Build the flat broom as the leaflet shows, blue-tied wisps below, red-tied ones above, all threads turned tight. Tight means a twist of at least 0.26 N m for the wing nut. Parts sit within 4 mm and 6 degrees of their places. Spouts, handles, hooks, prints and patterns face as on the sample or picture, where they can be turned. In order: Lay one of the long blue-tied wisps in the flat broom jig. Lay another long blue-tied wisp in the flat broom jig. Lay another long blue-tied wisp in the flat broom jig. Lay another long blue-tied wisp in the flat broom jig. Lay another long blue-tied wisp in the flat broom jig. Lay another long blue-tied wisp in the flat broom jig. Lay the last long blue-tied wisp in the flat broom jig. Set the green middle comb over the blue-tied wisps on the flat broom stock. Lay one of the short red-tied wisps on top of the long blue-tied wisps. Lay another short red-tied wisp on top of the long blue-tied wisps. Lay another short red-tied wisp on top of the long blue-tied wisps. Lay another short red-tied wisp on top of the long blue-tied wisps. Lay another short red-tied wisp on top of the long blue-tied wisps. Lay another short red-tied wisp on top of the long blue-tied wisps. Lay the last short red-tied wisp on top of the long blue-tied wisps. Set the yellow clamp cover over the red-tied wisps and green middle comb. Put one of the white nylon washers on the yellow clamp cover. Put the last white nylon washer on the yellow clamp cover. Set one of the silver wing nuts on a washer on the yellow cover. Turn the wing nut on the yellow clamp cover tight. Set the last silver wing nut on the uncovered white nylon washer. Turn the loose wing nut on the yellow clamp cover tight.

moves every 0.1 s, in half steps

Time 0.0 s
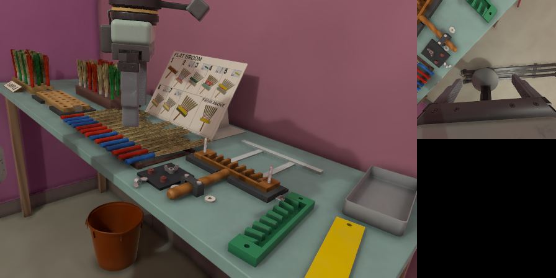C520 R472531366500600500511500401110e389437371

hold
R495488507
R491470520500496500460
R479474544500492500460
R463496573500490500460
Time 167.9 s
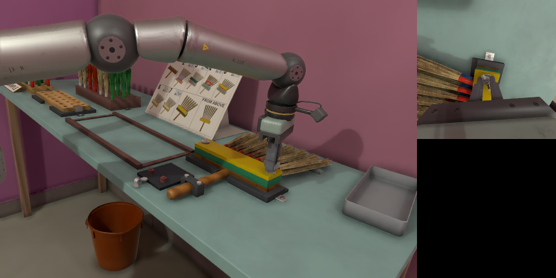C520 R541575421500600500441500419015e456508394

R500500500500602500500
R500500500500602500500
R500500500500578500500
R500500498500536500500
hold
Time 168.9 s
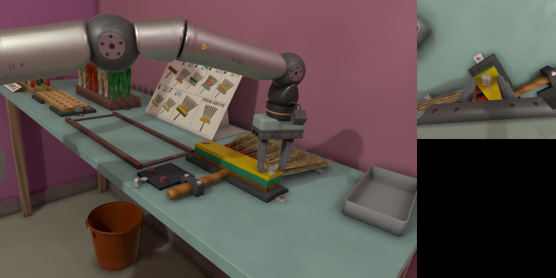C520 R542575421500600500404500472048e455508395

R500500500500492500500
R500500500500456500500
R500500500500418500500
R500500500500402500500
R500500500500400500500
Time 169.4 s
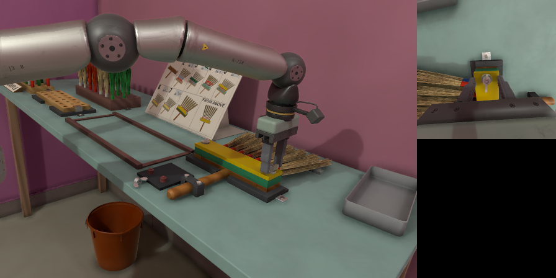C520 R542575421500600500438500421048e455508395

R500500500500398500500
R500500500500398500500
R500500500500398500500
R500500500500400500500
R500500500500398500500
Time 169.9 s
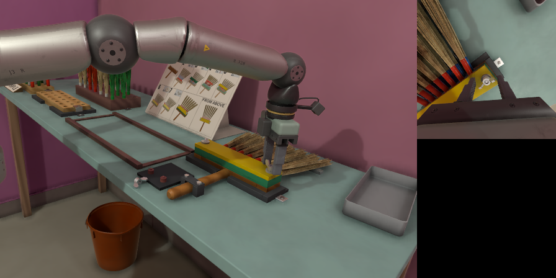C520 R542575421500600500531500405048e456508393

R500500500500398500500
R500500500500400500500
R500500500500400500500
R500500500500398500500
R500500500500398498500
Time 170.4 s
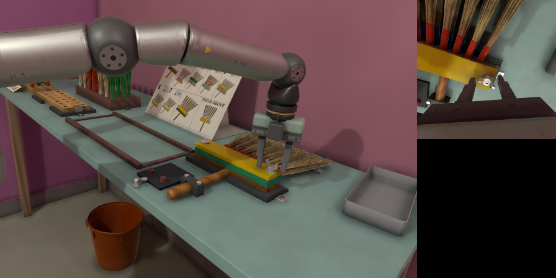C520 R542575421500600500596500473048e456509392

R500500500500398498500
R500498500500406500500
R500500500500442502500
R500502500500480500500
R500500500
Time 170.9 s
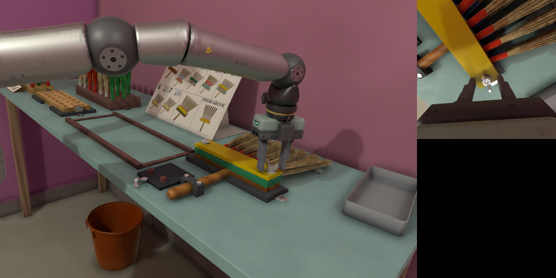C520 R541575421500600500596500529048e457509391

R500498500500502500460
R500500500500502500460
R500500500500500500460
R500498500500500500485
R500500500500508500500
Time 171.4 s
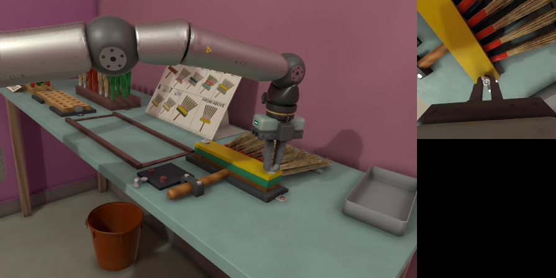C520 R542575421500600500596500527015e457509391

R500500500500544500500
R500500500500582500500
R500500500500600500500
R500500500500602500500e500502500
R500500500500602500500
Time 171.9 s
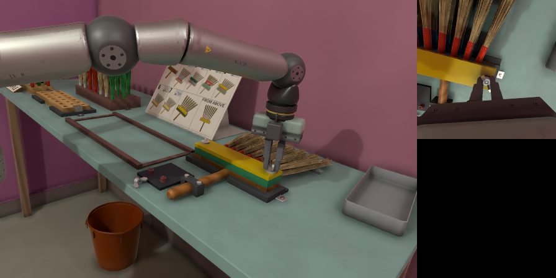C520 R542575421500600500586500449015e456509391

R500500500500602500500
R498500500500604500500
R498500500500604500500
R498500500500602500500
R498500500500602500500
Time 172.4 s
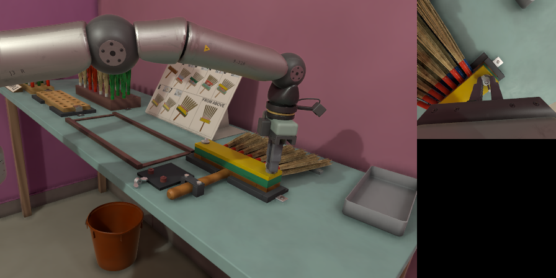C520 R542575421500600500503500400015e456508393

R498500500500602500500
R498500500500602500500
R498500500500602500500
R498500500500604500500
R498500502500604500500
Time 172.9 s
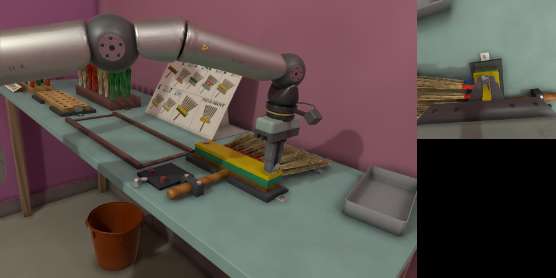C520 R542575421500600500419500442015e455508395

R498500502500596500500
R498500502500560500500
R500500500500524500500
hold
hold
R500500500500506500530
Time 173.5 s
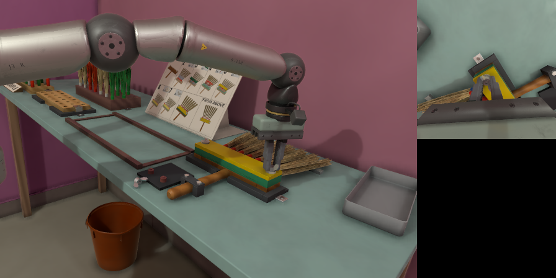C520 R542575421500600500404500473015e455508396

hold
hold
R500500500
R500496500
R500478500
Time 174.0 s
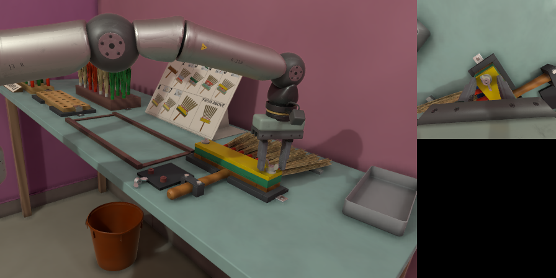C520 R542575421500600500403500475045e455508396

R496460501502498500500
R480458499506492499500
R461462498510486498500
R447470499512484500500e464394463
R429490502516480499500
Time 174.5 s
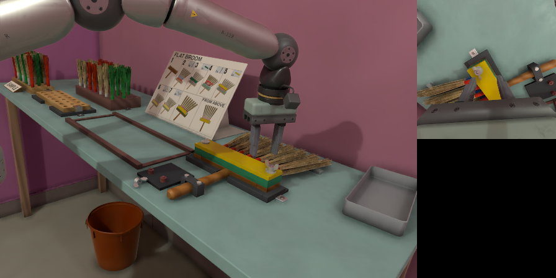C520 R534565421501600506406503467045e449488391

R413508500518478499500
R400514498518476501500
R398518499519474503500
R398518499519474505500
R398518497519476505500
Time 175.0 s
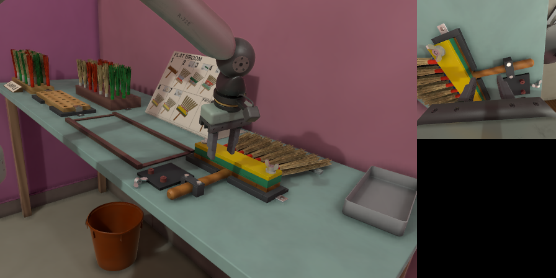C520 R508568421497597524416510447045e437466378

R396518497519476505500
R396516497517474507500
R398516497517474507500
R398518497518474509500
R400518496518476509500e490496451
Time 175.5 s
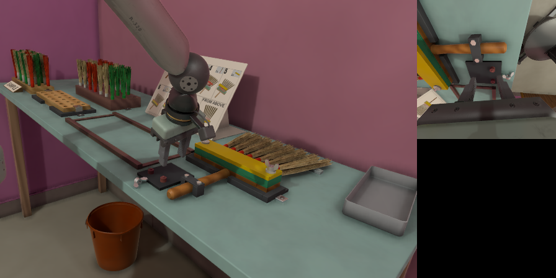C520 R479573420484591538430517430045e429459365

R406520497518476509500
R431520497513482508500
R455518499507488507500
R480512499
R494504499502498502500
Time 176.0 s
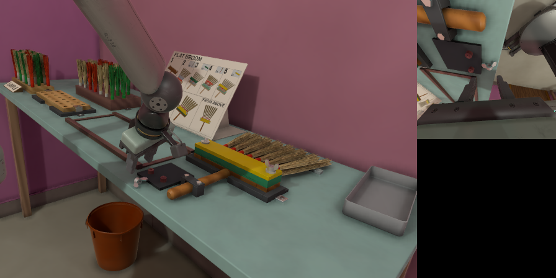C520 R462578419473586544440521423045e429460358

R500500500
hold
hold
hold
R500520500
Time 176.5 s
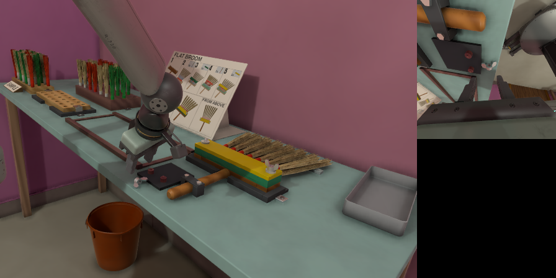C520 R462578419473585544440521423045e430460357

R500540500
R500542502
R500532500
R500524500
R500520500
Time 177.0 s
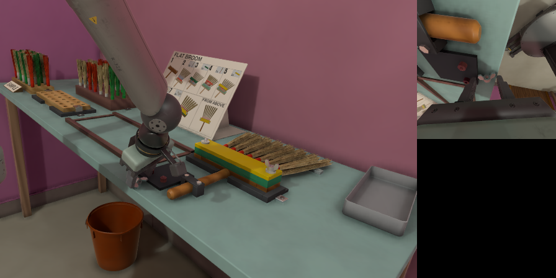C520 R462588419473585545440521423045e436466357

hold
hold
R500502500498500500497
hold
R500502500500500500497
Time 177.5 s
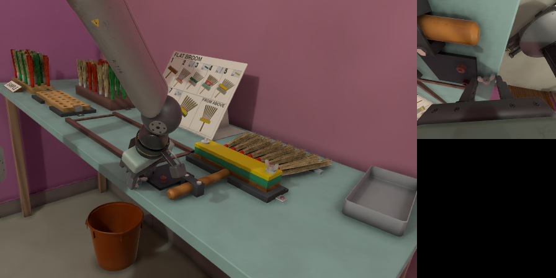C520 R462588419472586544440520423039e436466358

hold
R500502500500500500497
hold
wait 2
R505478503
R507456507500498498500
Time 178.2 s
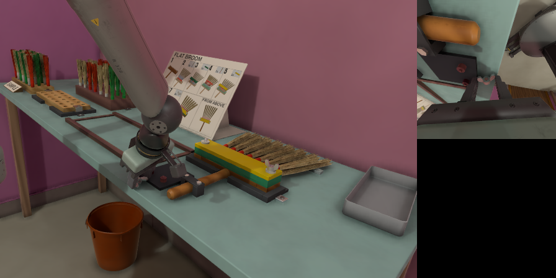C520 R463587419472585544440520423038e435465358

R510452509494490491500
R511462506487480484500
R513470506485476480500
R513476508484474478500
R514480510486474478500
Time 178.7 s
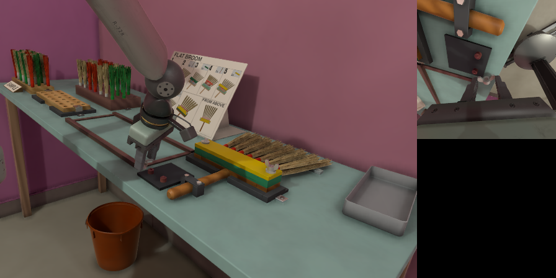C520 R466577421479593530458519411038e427457367

R516480512486474478500
R520482513488474476500
R521486517490476475500
R521488519492476475500
R524492520492474475500
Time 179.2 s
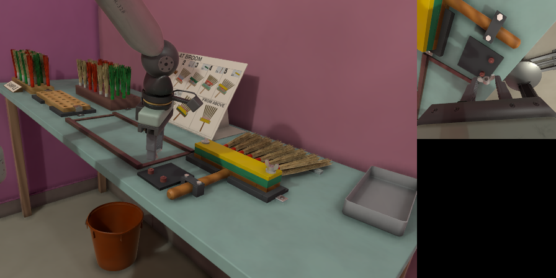C520 R471572426496599517485516402038e421452376

R526494522494474475500
R529494526496474474500
R529496526496476474500
R527496528498476474500
R527496528499474472500
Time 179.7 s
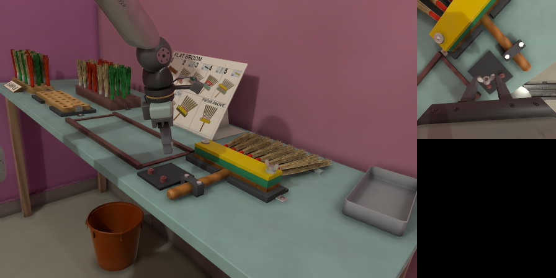C520 R479571433517598514513512402038e418451382

R529496528501474471500
R527496530504474473500
R527496530504476475500
R527494530506476475500
R525494530506474475500
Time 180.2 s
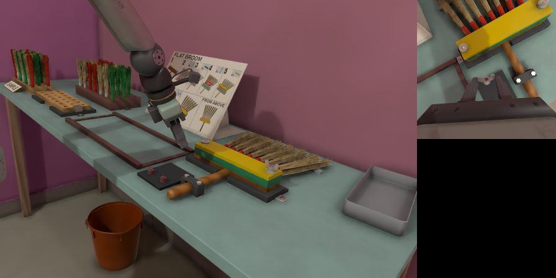C520 R487569441537590524540508409038e417451388

R525494530508474474500
R526494532510476474500
R526494532510476476500
R524494533513474478500
R525494530514474477500
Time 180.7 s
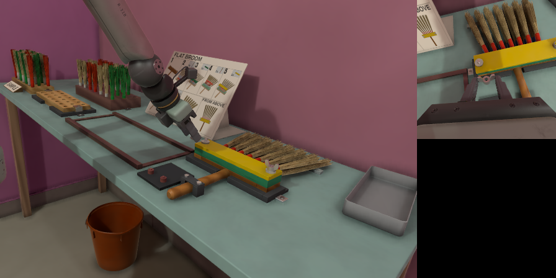C520 R493568450548577543563504422038e418453393

R523492531514474477500e516516513
R522494535517474479500
R522498533517476479500
R521502527517476481500
R517504528517476483500
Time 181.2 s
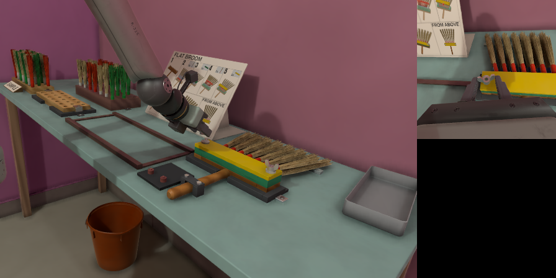C520 R499567459548558565580500440038e425459394

R513506520516482487500
R506506513511488492500
R503502508505492495500
hold
R500500500
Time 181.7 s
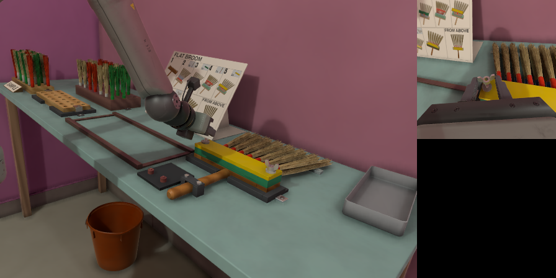C520 R502568462545549575586499449038e431464393

hold
R500502500
R500510498
R498516498
R500516500
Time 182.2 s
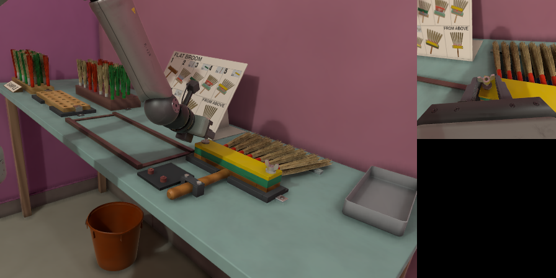C520 R501570462545549575586499449038e432465394

R500512500
R500510500
R500510500
R500506500
hold
hold
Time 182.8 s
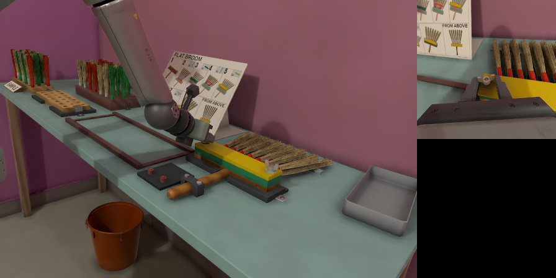C520 R501573462545549575586499449038e434467394

R498502500500500500514
hold
hold
hold
R502498500496504503500
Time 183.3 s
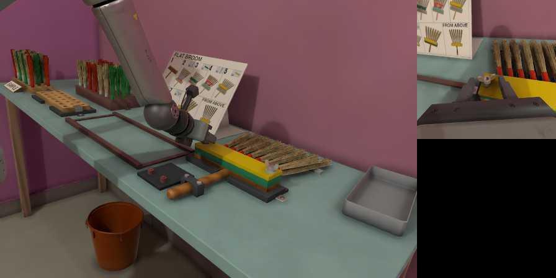C520 R501573462545549575586499449052e434467395

R502498500493510505500
R502500502487516508500
R502502502484520513500
R504500501482524515500
R504498501480526515500
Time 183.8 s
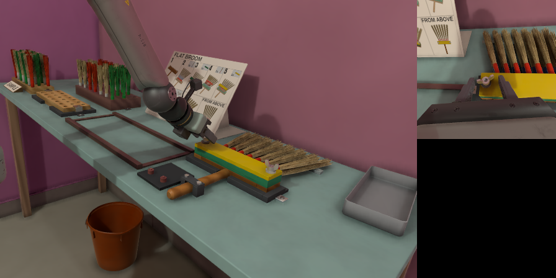C520 R502573462551564558575500434052e428463399

R503500504481526517500
R500500502481526519500
R502502500483526521500
R502502502483522521500
R502504502482514523500
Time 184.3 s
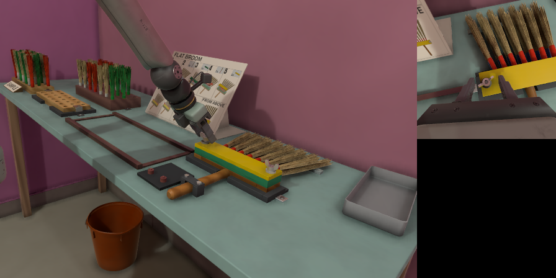C520 R502573463547581534559500419052e423462404

R498504500480502526500
R498502498478492528500
R498500498479490530500
R498502500481490530500
R498504500478490528500
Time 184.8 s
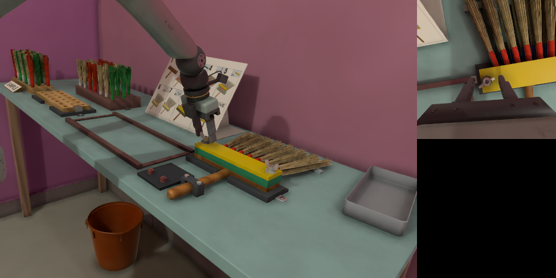C520 R502574463521596518564500423052e435469396

R498504498476490526500
R498502498478490526500
R498502498481492521500
R498502498485494517500
R498500498489472510500
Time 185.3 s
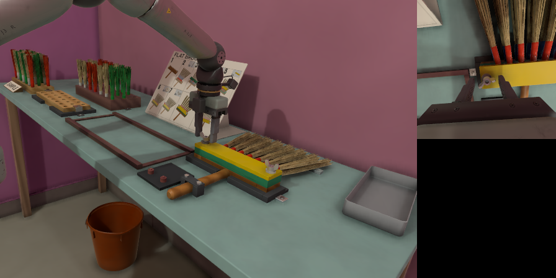C520 R501574463501600501571500430052e441481402

R500500498494432503500
R502500498498406500500
R502500500500400500500
R500500500500398500500
R498502500500398500500e516514477
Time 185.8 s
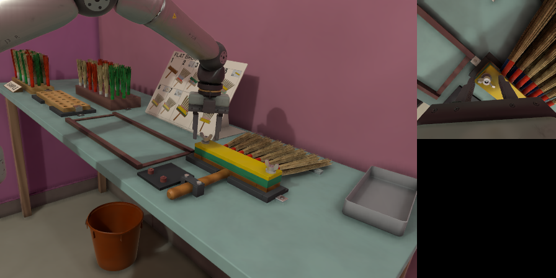C520 R501574463500600500599500513052e445485399

R500502500502398500500
R502500500502398500500
R500500500500422500500
R500500500500464500500
R500500500
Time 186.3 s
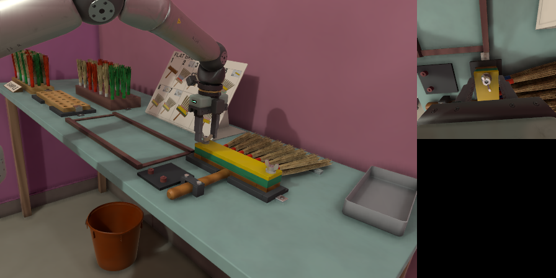C520 R502574462500600500571500571052e448488395

hold
R500500500500502500460
R500500500500500500460
R500500500500500500460
R500500500500500500479
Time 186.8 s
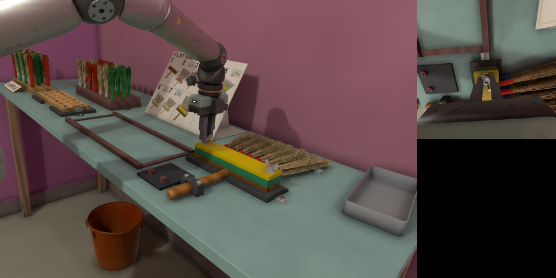C520 R502574462500600500571500571015e448488395

hold
hold
R500500500500526500500
R500500500500570500500
R500500500500598500500
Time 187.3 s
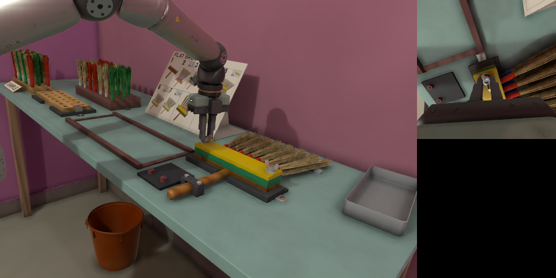C520 R502574462500600500591500541015e447487396

R500500500500606500500
R500500500500606500500e488490516
R500500500500608500500
R500500500500608500500
R500500500500606500500
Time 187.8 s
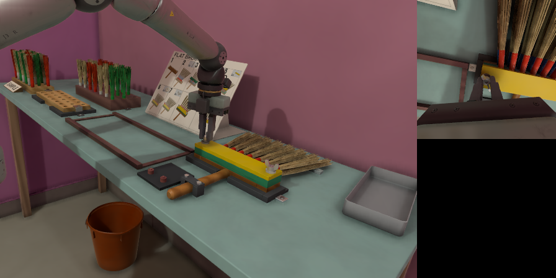C520 R502574462500600500582500443015e443483401

R500500500500608500500
R500500500500608500500
R500500500500608500500
R500500500500608500500e489496518
R500500500500606500500
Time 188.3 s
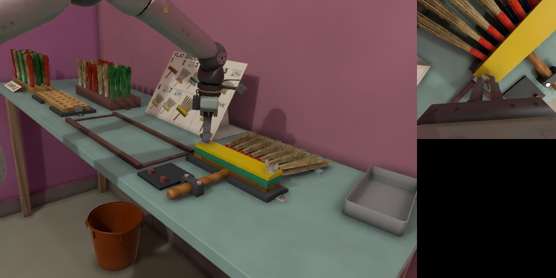C520 R502574462500600500492500400015e439481407

R500500500500606500500
R500500500500608500500
R500500500500608500500
R500500500500582500500
R500500500500538500500
